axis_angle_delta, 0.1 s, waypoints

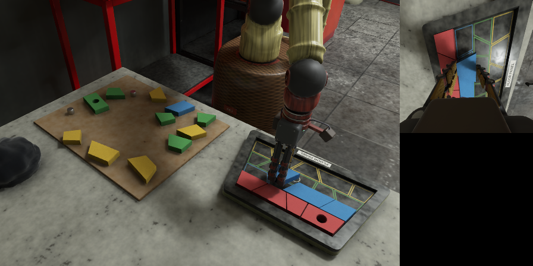R 519 391 77, 0 0 -100, -100 -7 -1, 50. Base. Camera 1138 609 709, -60 -49 -64, -65 76 2

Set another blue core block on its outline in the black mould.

position: 0.1 0.1 -1.1; rotation: -0.21 -0.57 0.79 0.7; gripper: 4.4
base: 0.0 0.0 0.0
